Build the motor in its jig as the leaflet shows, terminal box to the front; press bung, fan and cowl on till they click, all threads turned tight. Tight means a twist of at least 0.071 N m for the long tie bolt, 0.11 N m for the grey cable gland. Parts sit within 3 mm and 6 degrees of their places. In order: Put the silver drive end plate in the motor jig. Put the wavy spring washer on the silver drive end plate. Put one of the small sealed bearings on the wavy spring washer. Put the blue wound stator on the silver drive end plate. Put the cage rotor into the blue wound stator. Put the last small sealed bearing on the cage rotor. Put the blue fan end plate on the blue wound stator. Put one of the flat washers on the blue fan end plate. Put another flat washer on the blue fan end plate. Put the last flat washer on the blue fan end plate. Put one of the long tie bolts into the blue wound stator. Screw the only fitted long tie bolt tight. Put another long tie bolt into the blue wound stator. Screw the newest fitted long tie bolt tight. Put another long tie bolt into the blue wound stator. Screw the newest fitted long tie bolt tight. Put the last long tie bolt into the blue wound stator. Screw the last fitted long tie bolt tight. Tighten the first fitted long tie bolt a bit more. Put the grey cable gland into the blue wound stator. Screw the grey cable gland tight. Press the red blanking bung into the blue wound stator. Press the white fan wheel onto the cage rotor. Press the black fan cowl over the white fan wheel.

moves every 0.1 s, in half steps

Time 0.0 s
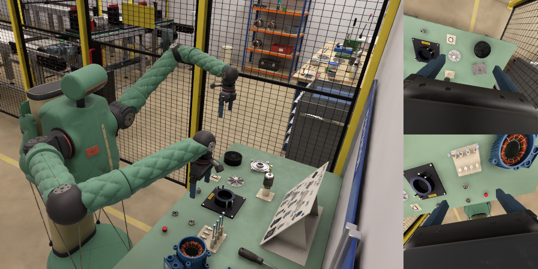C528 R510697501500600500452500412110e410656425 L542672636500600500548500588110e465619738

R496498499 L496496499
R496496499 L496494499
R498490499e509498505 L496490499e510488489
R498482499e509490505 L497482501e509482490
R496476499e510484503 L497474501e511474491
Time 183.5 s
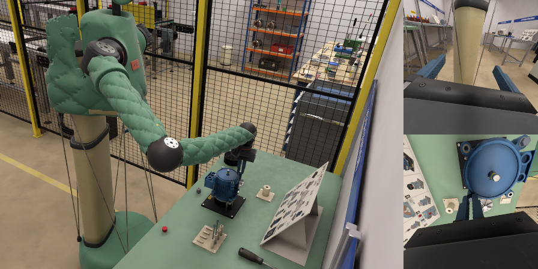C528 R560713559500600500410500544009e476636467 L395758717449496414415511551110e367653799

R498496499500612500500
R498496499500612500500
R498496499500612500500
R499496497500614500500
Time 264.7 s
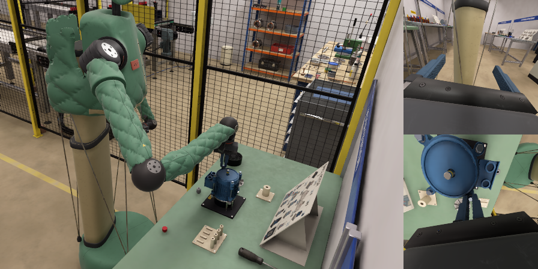C528 R540713570500600500402500522009e463660470 L395758717449496414414511551110e367653799

R497498497501616498500
R497498497500618500500
R497498497500616500500
R498498499498616499500e481554532
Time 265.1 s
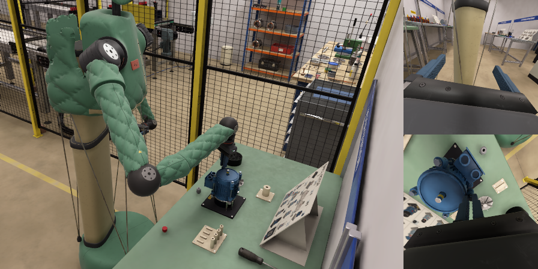C528 R540713570500600500452500588009e458669474 L395758717449496414414511551110e367653799

R498498499498618499500
R498498499500618500500
R496498499500618500500
R496498499500618500500
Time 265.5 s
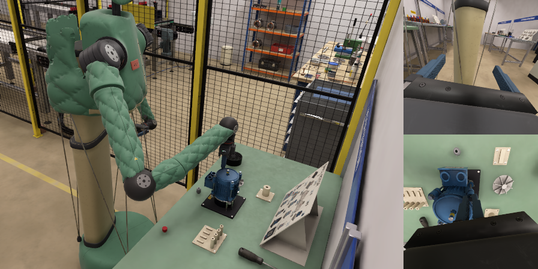C528 R540713570500600500536500593009e453680481 L395758717449496414415511551110e367653799

R498498499500618500500e475562551
R498498499500618500500
R498498499500616500500
R498498499500594500500
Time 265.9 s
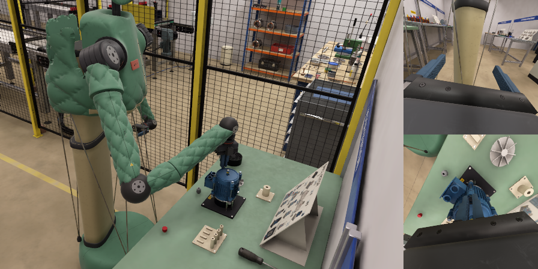C528 R540713570499600500594501535009e447693492 L395758717449496414415511551110e367653799

R498498499500550500500
hold
hold
hold
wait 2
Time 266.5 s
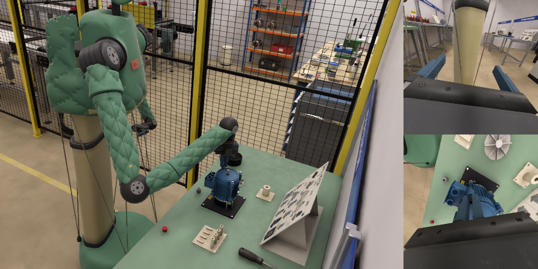C528 R540713570499600500597501522009e446696495 L395758717449496414415511551110e368653799

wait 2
R498498499500498500510
R497498501501492498509e512482481
R498498499501462498500e525454456
R499496497500430500500
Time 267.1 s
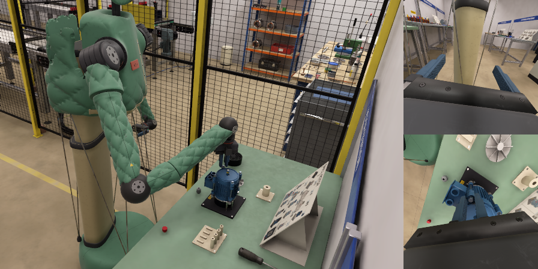C528 R540713570500600500594500533018e448692491 L395758717449496414415511551110e367653799

R497496497502406501500
R496498499502392501500
R497496497500384500500
R499496497500382500500
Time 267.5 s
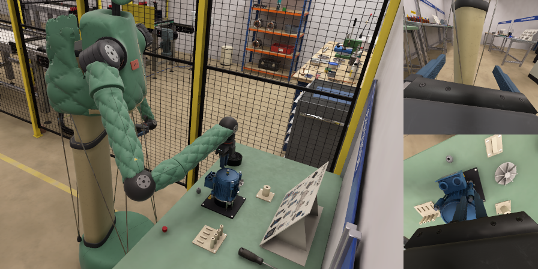C528 R540713570500600499546501589018e454679481 L395758717449496414414511551110e367653799

R499496497502380501500
R499496497502382501500
R499496497502382501500
R498496499502380501500
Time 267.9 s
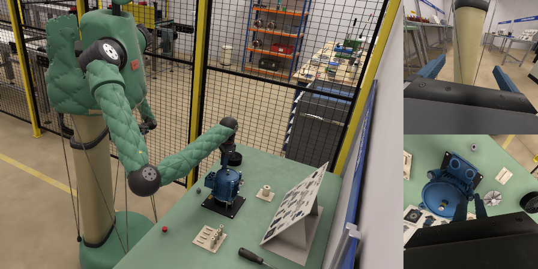C528 R540713570500600499462501592018e459668474 L395758717449496414415511551110e367653799

R496496499502382501500
R497496497500380500500
R498498499500382500500
R498498499502382501500
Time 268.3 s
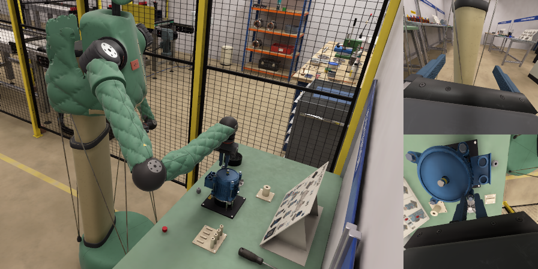C528 R540713570500600499405501530018e464658470 L395758717449496414415511551110e367653799

R499498497502380501500
R499496497502382501500
R498496499502380501500
R496496499500384500500
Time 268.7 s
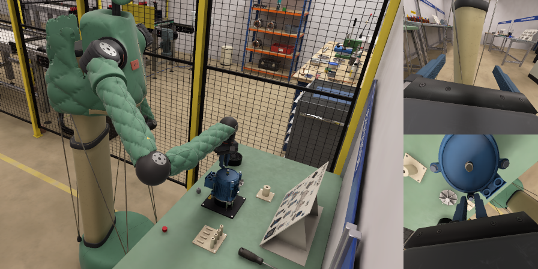C528 R540713570500600500415500447018e467650467 L395758717449496414415511551110e367653799

R498498499500386500500
R499498497500386500500
R497498497502388501500
R497496497502386501500
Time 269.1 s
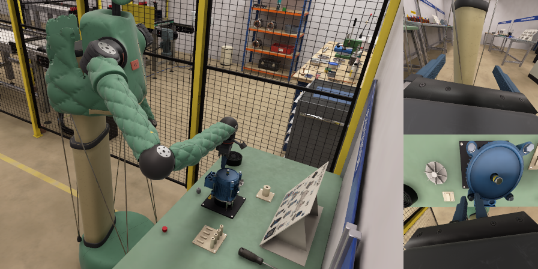C528 R540713570500600500483500401018e470642465 L395758717449496414415511551110e367653799

R498496499500388500500
R498496499500386500500
R498498499500394500500
R497498497500434500500
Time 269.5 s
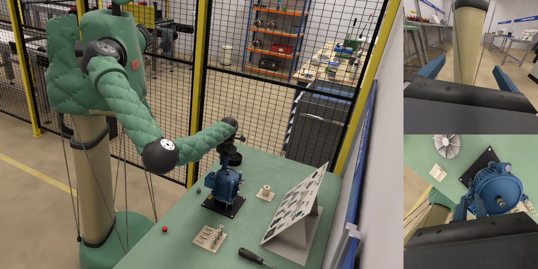C528 R540712570500600500559500419018e473636465 L395758717449496414415511551110e367653799

R496498499500474500482
hold
R498498499500506500500
R498498499500546500500
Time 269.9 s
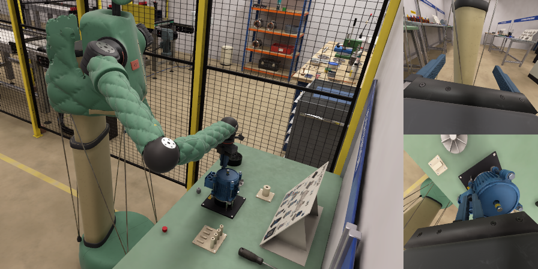C528 R540713570500600500567500426009e474635465 L395758717449496414415511551110e367653799

R498498499500588500500
R498498499500610500500
R498498499500614500500
R498498499501616498500
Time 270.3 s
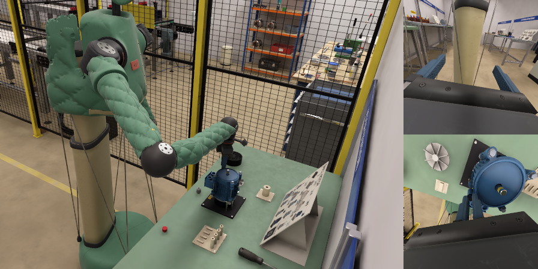C528 R540713570500600500502500400009e471641465 L395758717449496414415511551110e367653799

R498498499501614498500
R498498499501616498500
R498498499500616500500
R498498499500616500500
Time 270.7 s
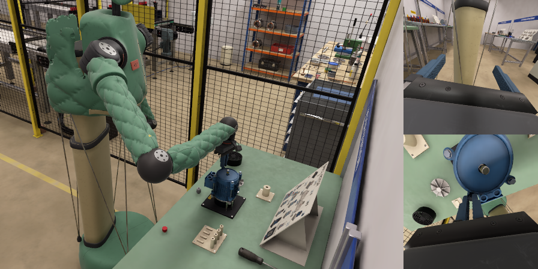C528 R540713570500600500427500431009e468648467 L395758717449496414414511551110e367653799

R498498499501618498500
R498498499501620498500
R498498499501622498500
R498498499501618498500
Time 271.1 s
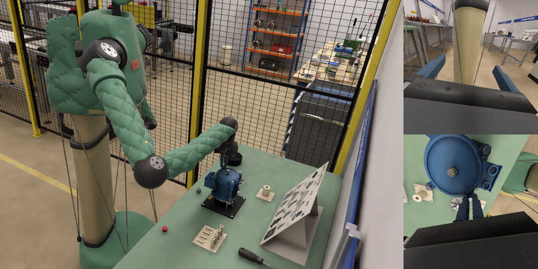C528 R540713570500600499401500511009e464656469 L395758717449496414414511551110e367653799

R498498499501620498500
R498498499500618500500
R498498499500618500500e479552525
R498498499501622498500
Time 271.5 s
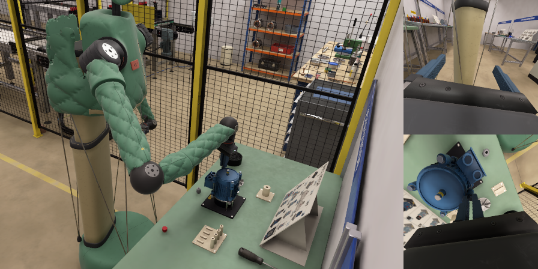C528 R540713570499600499445500583009e460666473 L395758717449496414414511551110e367653799

R498498499501618498500
R498498499501620498500
R498498499500620500500
R498498499500622500500
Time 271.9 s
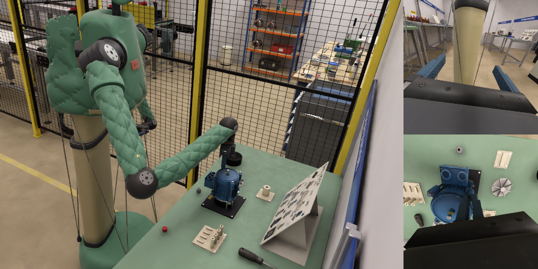C528 R540713570500600500528501596009e455676479 L395758717449496414414511551110e367653799

R498498499500620500500e474562546
R498498499501618498500
R498498499501618498500
R498498499500590500500
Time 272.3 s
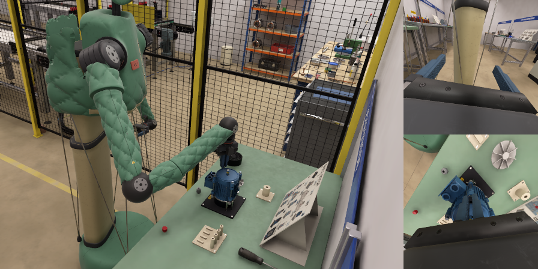C528 R540713570500600500591500540009e449689488 L395758717449496414414511551110e367653799

R498498499500542500500
hold
hold
R498498499502500501510
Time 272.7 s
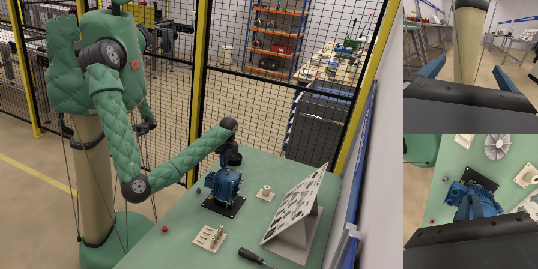C528 R540713570500600500597500523009e448691491 L395758717449496414415511551110e368653799

R498498499502492501509e514480483
R498498499500462500500e526454460
R498498499500432500500
R498496499500412500500
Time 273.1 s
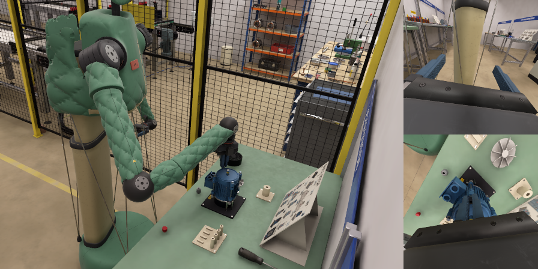C528 R540713570499600500585501553009e451684484 L395758717449496414415511551110e368653799

R498496499500394500500
R498496499500384500500
R497496497502382501500
R497496497502382501500
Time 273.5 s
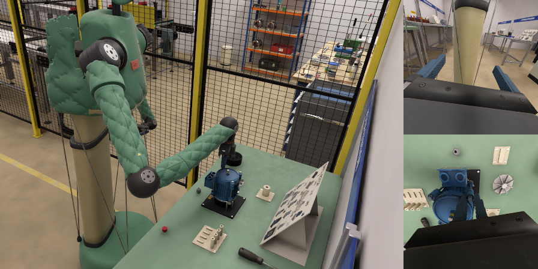C528 R540713570499600499517501598018e457673477 L395758717449496414414511551110e367653799

R497496497503382499500
R496496499503380499500
R496496499500380500500
R499496497500380500500
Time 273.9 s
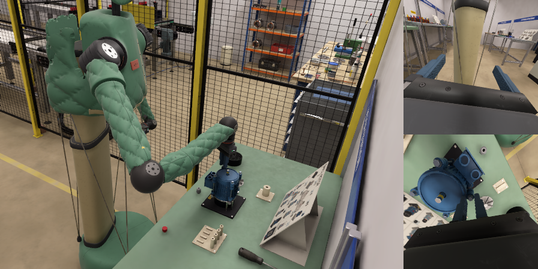C528 R540712570500600499435501576018e462662471 L395758717449496414414511551110e367653799

R498498499502382501500
R499498497502382501500
R499496497500380500500
R499496497500382500500
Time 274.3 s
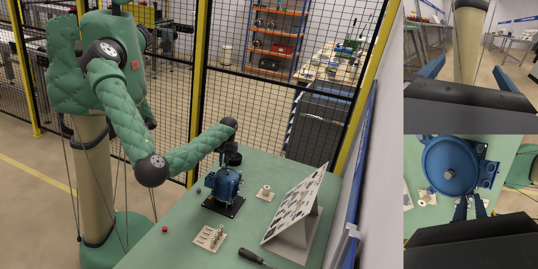C528 R540713570500600499400500500018e466653468 L395758717449496414414511551110e367653799

R498496499502384501500
R496498499502386501500
R498498499500388500500
R499498497500386500500
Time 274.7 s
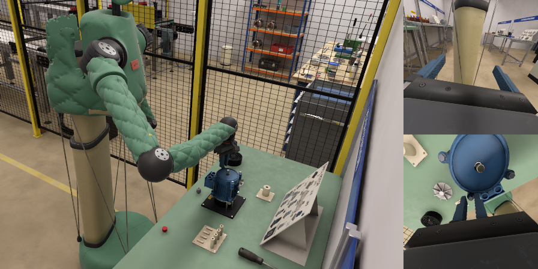C528 R540713570500600500433500426018e469646466 L395758717449496414415511551110e367653799

R498496499500386500500
R497496497500388500500
R496496499500388500500
R497498497500388500500
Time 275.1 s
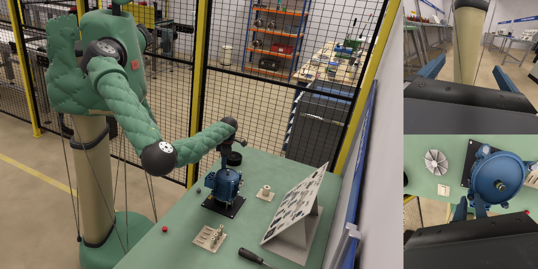C528 R540712570501600500510500401018e472639465 L395758717449496414415511551110e367653799

R498498499502386501500
R498498499500390500500
R498498499500422500500
R498496499500468500482
